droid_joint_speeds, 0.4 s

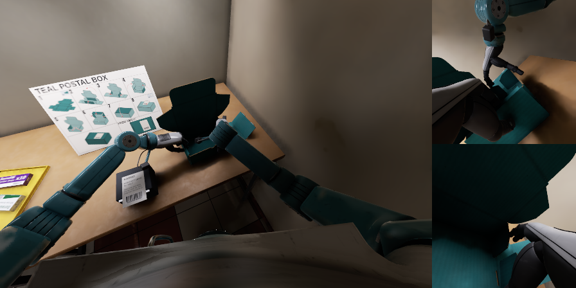R joints 33 7 -46 93 -14 -83 57, 534 -71 902, 17 -3 -99, 96 -20 17, 96, tips 15 -28 114, 21 121 115, 4 121 116. L joints 31 33 -39 91 80 -47 -50, 487 96 895, 17 -32 -93, -36 86 -36, 0, tips 16 -38 122, 16 -58 125, 6 -45 60. Torso joints 370. Base. Head -6 54. Camera 116 -7 1417, 59 -6 -81, -10 -99 0

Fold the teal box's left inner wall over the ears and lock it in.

[0.00, 0.00, 0.00, 0.00, 0.00, 0.00, 0.00, 0.00, 0.000, 0.000, 0.000, 0.000, 0.000, 0.000, 0.000, 0.000, 0.000, 0.10, 0.00, -0.10, 0.04, -0.23, -0.11, 0.27, 1.00, 0.000, 0.000, 0.000, 0.000, 0.000, 0.000, 0.000, 0.000, 0.000, 0.000, 0.000, 0.000, 0.000, 0.00, 0.00]
